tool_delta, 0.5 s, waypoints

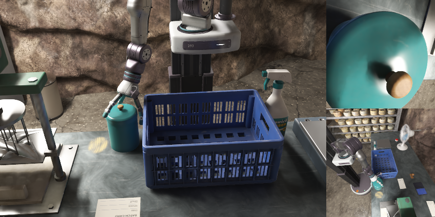R -169 618 932, -32 87 -38, -94 -23 25, 119, tips 0 -74 120, 64 37 121, -64 37 121. Camera 1589, -2 54 84, 100 4 0

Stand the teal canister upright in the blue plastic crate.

R492494515500500500500t500500500i500500500m500500500
